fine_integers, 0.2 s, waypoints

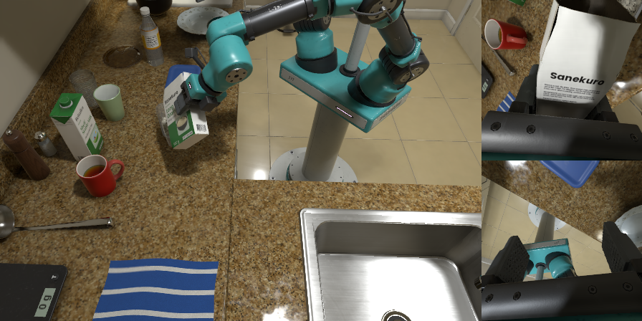R 556 -272 335, 0 0 -100, 0 -100 0, 94. L 787 6 198, 40 -46 -80, -84 16 -51, 47. Camera 1128 582 792, -42 -46 -78, -74 67 1
55591,-27220,33492,-31415,-2,-6,9400,78701,552,19815,-17389,23569,-9846,4740

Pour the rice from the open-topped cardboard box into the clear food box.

55605,-27230,33487,-31415,-1,1,9400,79867,1475,20359,-18702,23763,-11371,4491
